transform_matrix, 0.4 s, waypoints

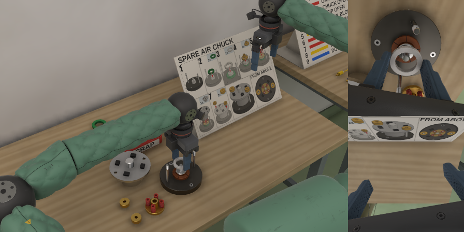R 531 -681 245, 0 0 -100, 0 -100 0, 110. L 534 -251 81, 0 0 -100, -97 23 0, 47. Camera -40 418 986, 52 -57 -64, -75 -67 -1
right matrix: 1.000 0.000 -0.002 0.531 0.000 -1.000 0.001 -0.681 -0.002 -0.001 -1.000 0.245; gripper: 0.110
left matrix: -0.232 -0.973 0.000 0.534 -0.973 0.232 0.002 -0.251 -0.002 0.000 -1.000 0.081; gripper: 0.047

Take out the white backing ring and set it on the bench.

right matrix: 1.000 0.000 -0.001 0.532 0.000 -1.000 0.001 -0.681 -0.001 -0.001 -1.000 0.244
left matrix: -0.231 -0.973 0.000 0.538 -0.973 0.231 0.001 -0.213 -0.001 0.000 -1.000 0.127; gripper: 0.045
